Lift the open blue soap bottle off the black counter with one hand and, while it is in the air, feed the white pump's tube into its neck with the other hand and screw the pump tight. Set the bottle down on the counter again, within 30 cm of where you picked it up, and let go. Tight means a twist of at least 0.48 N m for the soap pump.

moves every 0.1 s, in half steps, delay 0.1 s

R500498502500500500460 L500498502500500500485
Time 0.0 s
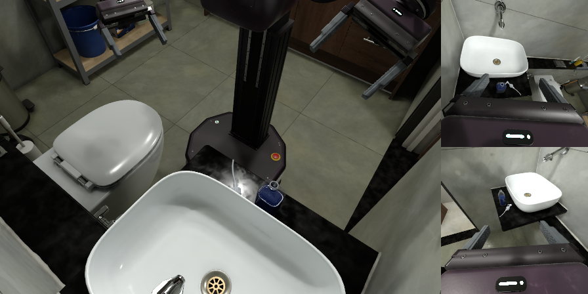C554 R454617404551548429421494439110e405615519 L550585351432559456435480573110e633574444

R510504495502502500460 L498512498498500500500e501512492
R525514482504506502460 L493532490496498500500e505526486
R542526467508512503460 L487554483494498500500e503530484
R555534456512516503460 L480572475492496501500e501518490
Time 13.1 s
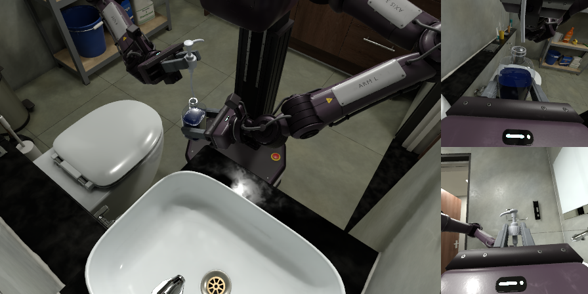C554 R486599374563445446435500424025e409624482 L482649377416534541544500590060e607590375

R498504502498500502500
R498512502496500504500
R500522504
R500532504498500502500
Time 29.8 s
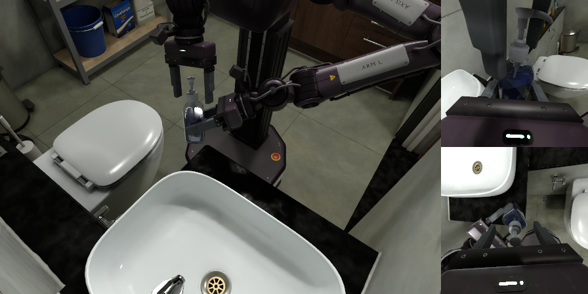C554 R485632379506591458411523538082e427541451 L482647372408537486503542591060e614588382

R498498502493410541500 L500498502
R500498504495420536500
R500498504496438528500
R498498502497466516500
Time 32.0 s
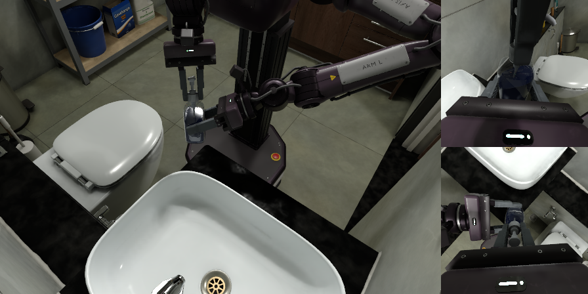C554 R485632379506591458401501490025e430536453 L482647372408537486503542591060e614588382

R500500502505586460500
R500498502505586462500e485526491
R500498504505586462500
R500500504505586462500
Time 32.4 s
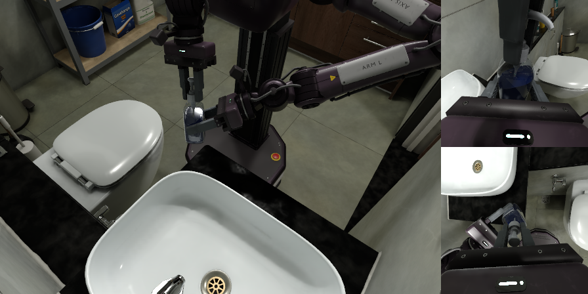C554 R485632379506591459419529552025e426542451 L482647372408537486503542591060e614588382

R500500502505586462500e487526491
R498500502506572467500
R500500504502550478500
R500498504501534486500
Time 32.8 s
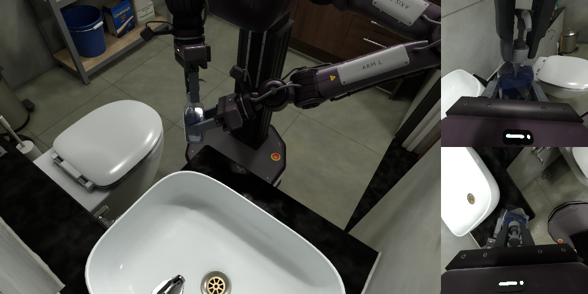C554 R485632379506591458471541586025e423548450 L482647372408537486503541591060e614588382

R500500504503528488500
R500500504503528486500
R500500504503528486500
R500498504503528488500
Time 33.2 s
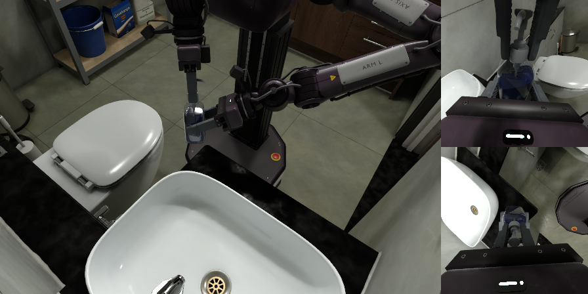C554 R485632379506591458496542591025e422551449 L482647372408537486503542591060e614588382

R500498504503528488500e502502496
R500500504503528488500
R500500504503528488500
R500500504503528488500
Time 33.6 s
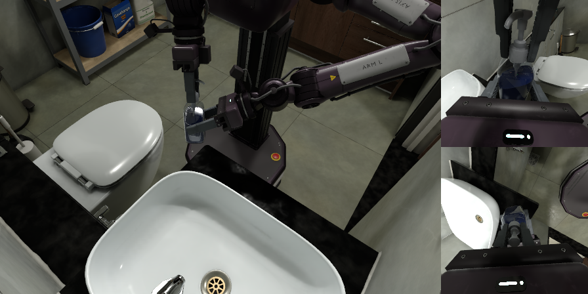C554 R485632379506591458519540590025e422552449 L482647372408537487503541591060e614588382

R500500504503528488500
R500500504502542480500
R500500504504564470500
R500498504506564469500e498518494
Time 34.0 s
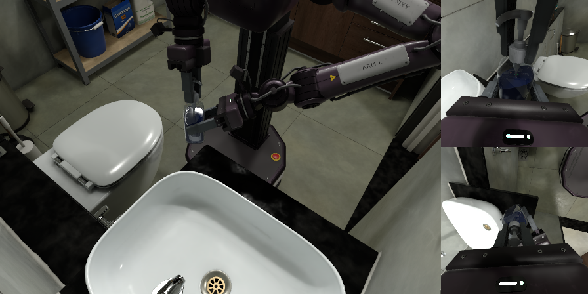C554 R485632379506590458551534579025e421555448 L482647372408537486503542591060e614588382

R500500504504542480500
R500500504503524488500
R500498504503518492500
R500498504503518492500
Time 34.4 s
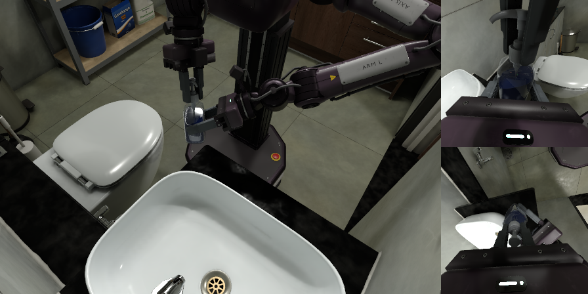C554 R485632379506591458576523560025e420558448 L482647372408537486503541591060e614588382

R500500504501518492500
R500500504501520490500
R500500504503528488500
R500500504503532486500
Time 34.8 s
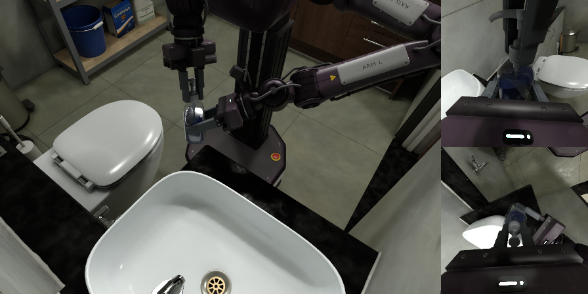C554 R485632379506590458586517547025e419559447 L482647372408537486503542591060e614588382

R500500504503532484500
R500500504503526486500
R500498504503518492500
R500498504502512494500
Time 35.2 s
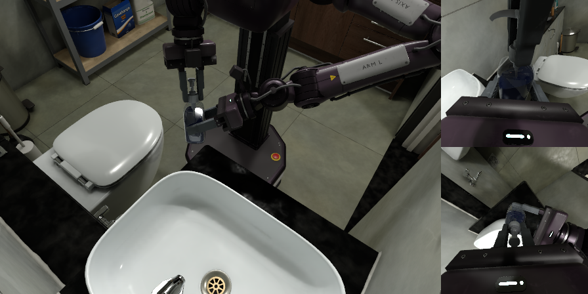C554 R485632379506591458596507527025e419561447 L482647372408537486503541591060e614588382

R500500504502510494500e502498500
R500500504502510494500
R500498504502510494500
R500498504503516492500
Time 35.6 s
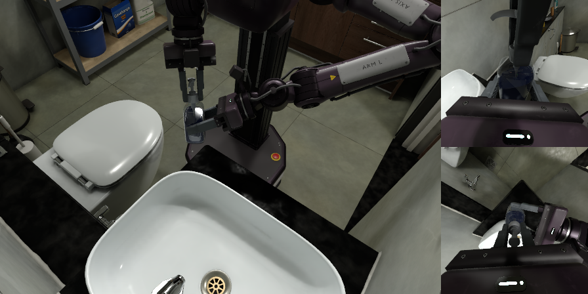C554 R485632379506591458598503519025e419561447 L482647372408537487504541591060e614588382

R500498504503526488500
R500500504503532486500
R500500504503534484500
R500500504503530484500
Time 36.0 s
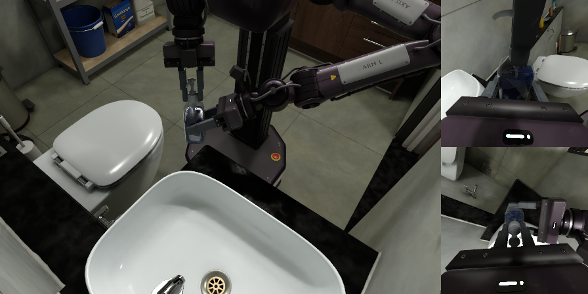C554 R485632379505591458600495501025e419563446 L482648372408538488505541591060e614588382

R500498504498492504500 L500498502500500500500
hold
R500500506
L500500506
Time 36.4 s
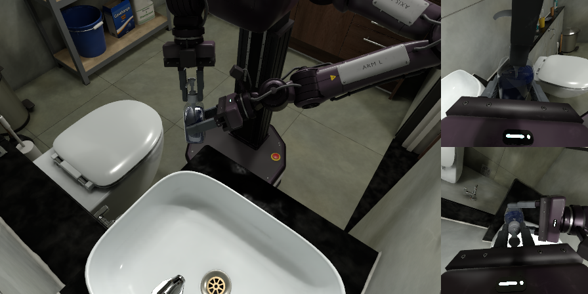C554 R485632379505590458600494499025e419563446 L482647372408537486504542591060e614588382

hold
R498500504500498500500
R500500504500506498500
R500498504500514494500
R500498502501520492500
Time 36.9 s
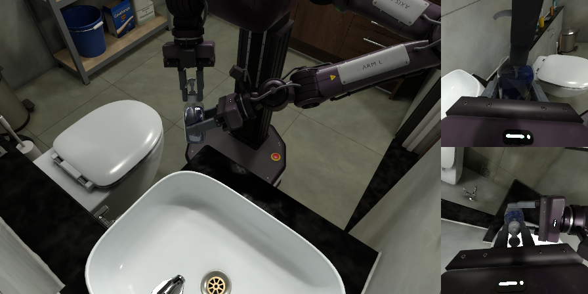C554 R485633379505591458600493498025e419564446 L482648373408538488505542591060e614588382

R498498500501520490500
R498498502500514494500 L498496500500494502500
L498496502498492504500
hold
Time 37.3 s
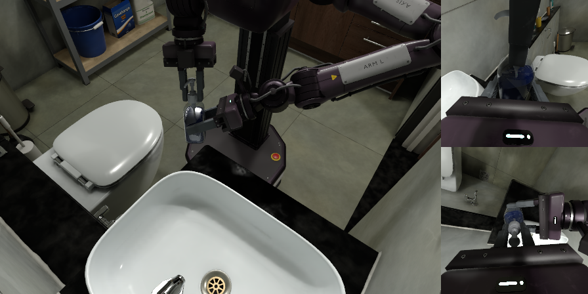C554 R485632379505591458599489489025e419564446 L482648373408539490507541591060e614588382

hold
R500498502500504498521 L500498502500494502500
hold
hold
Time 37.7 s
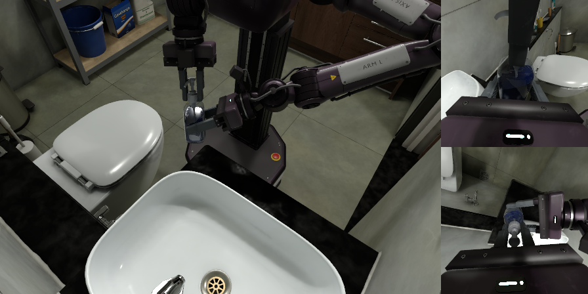C554 R485632379505591458599489489025e419564446 L482648373408538488505541591060e614588382

hold
L500496500
hold
L500498504
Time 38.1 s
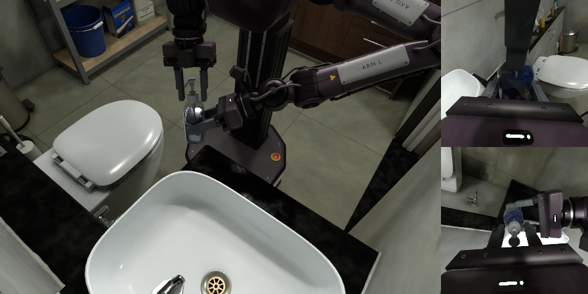C554 R485632379505591458599489487046e419564446 L482647372408537486503541591060e614588382

L500498504500502500500
R498494506500502498520e500490504
R499478512e499470512
R498460520e499456518 L500498502498502500500
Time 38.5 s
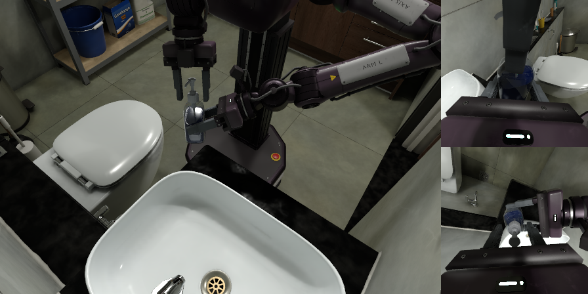C554 R485632379505591458598488486060e419564446 L482648372408537487504541591060e614588382

R496442530e500446526
R493432535498498500518e493442539 L500498504
R485436537494494498500e478462550 L498498504500500498500
R471450536490488497500e457490563 L502498500502498500500
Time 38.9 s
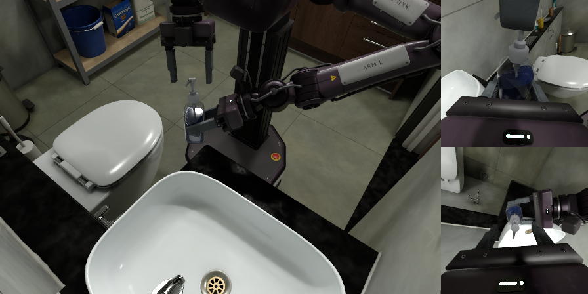C554 R484621385506590458598488487080e418552453 L482648372408537488504541591060e614588382

R456474531484482495500 L515502489504492502500
R450490528479478494500 L532508476506482506500
R450496528477478492500 L547512464511474507500
R450496528477478492500 L559516455513470509500
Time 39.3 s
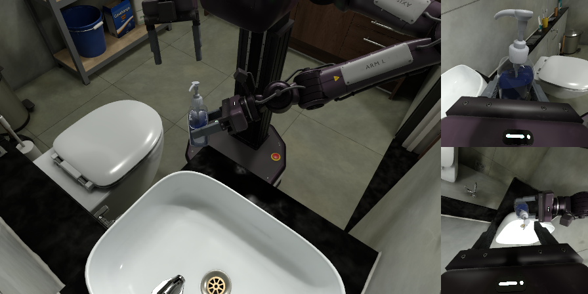C554 R475614391515584449599483501084e405555470 L486649369408536482498538592060e616587384

R450496528477476494500 L563518453513468509500
R452496526479478494500 L563518453513468509500
R461496521484482495500 L561516451513468509500
R473496514488488497500 L563518451513468509500
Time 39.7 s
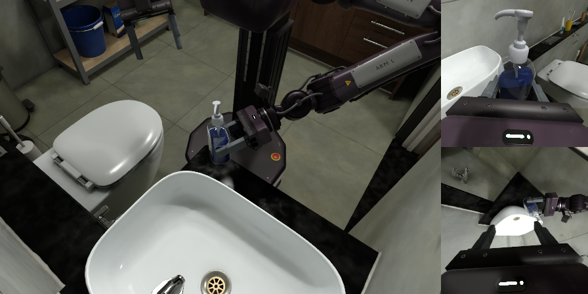C554 R464613397529574439596479521084e395568495 L500653359413533465473528592060e620583388

R488498507 L563518453513468509500
L565520453515468509500
L565518451515468509500
L565518453513468509500
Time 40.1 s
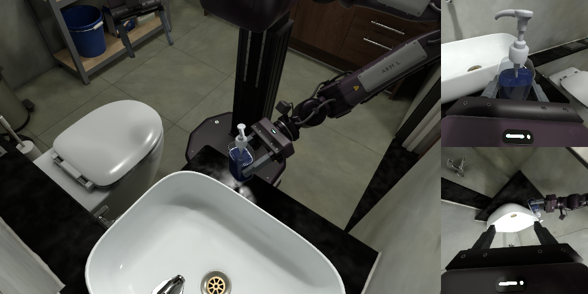C554 R461613398534570437594479527084e394572503 L513657348421532448450515585060e621582390

L563518455513468509500
L559522457513470507500
L543532463508478505500
L526542472506484506500
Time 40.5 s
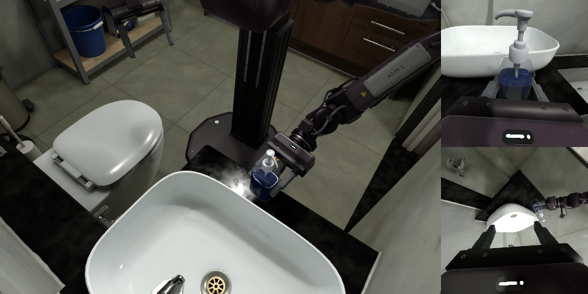C554 R461613398534570437594479527084e394571503 L528662337433533433430503572060e622581391

L509544483
L498538494
L498522500
L500508504
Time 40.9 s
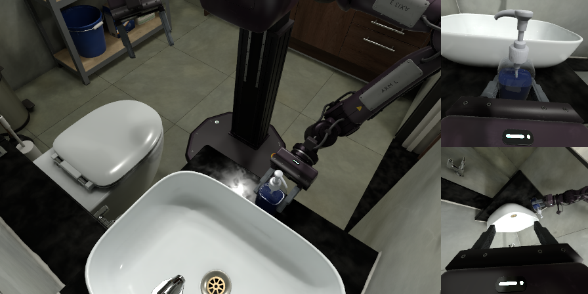C554 R461613398533570437594479527084e394571503 L531672333437534430425499567060e618588386

hold
L500500504
hold
hold
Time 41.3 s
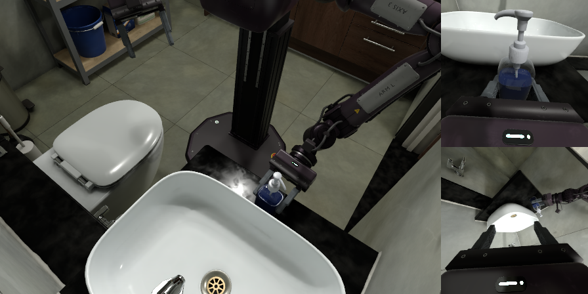C554 R461613398534570437594479527084e394571503 L531673333437534430425499566060e618589386

hold
L500498502
hold
hold
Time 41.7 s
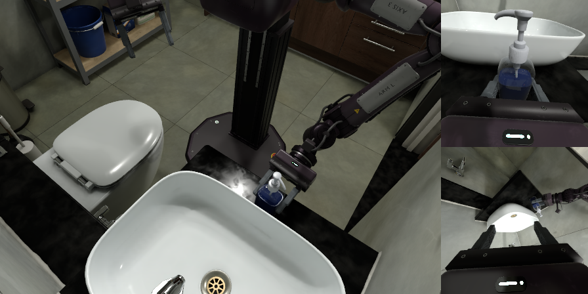C554 R461613398534570437594479527084e394571503 L531673333437534430425500567060e618589386

hold
hold
hold
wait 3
L500498502500500500524
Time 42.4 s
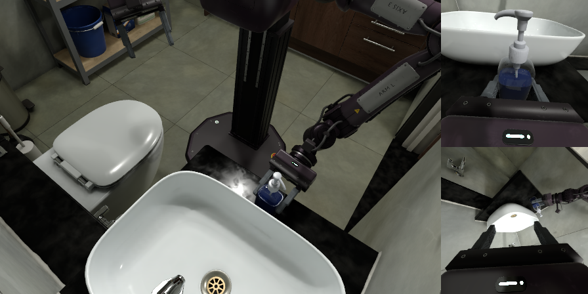C554 R461613398534570437594479527084e394571503 L531673333437534430425499567060e618589386

hold
hold
hold
hold
hold
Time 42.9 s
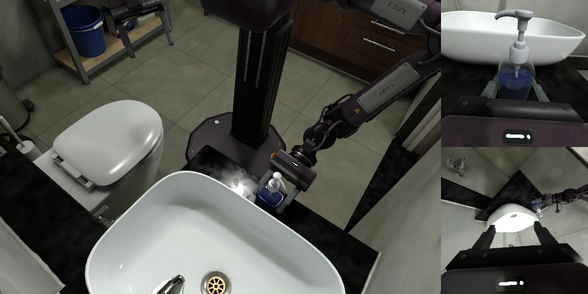C554 R461613398534570437594479527084e394571503 L531673333437534430425499567068e618589386

hold
hold
L503498508500500500511
L511494517
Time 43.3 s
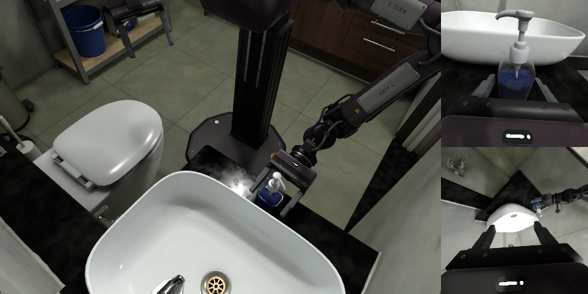C554 R461613398534570437594479527084e394571503 L531673333437534430425499566091e618589386

L524490528
L533484540500500498500
L540478549502500496500
L544470553508500493500
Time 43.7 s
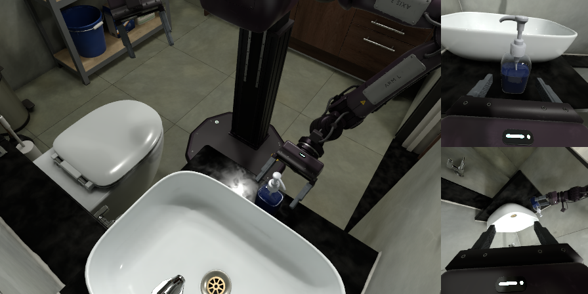C554 R461613398534570437594479527084e394571503 L537671340438535430425500566095e620585388

L544462555511500491500
L544456555515500487500
L542458551515500487500
L533464540513500489500
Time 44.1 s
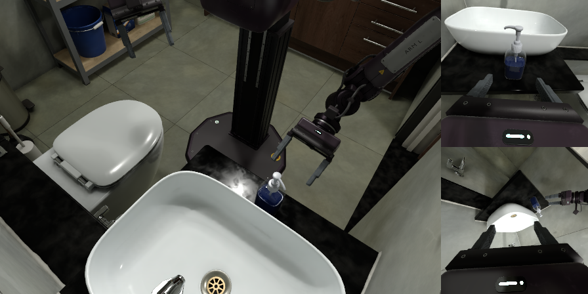C554 R461613398534570437594479527084e394571503 L547662351442547434425500566095e625568399

L522478528510502493500e501448544
L509490513504502498500
hold
hold
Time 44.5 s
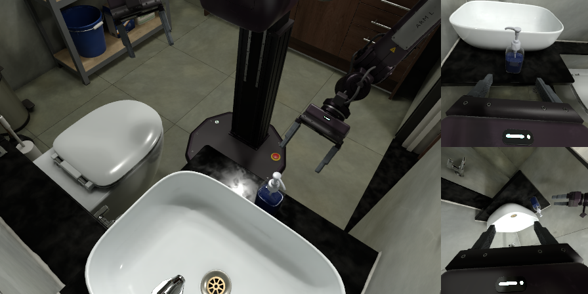C554 R461613398534570437594479527084e394571502 L551658356443553437425499566095e626556409

L500498502
hold
hold
hold
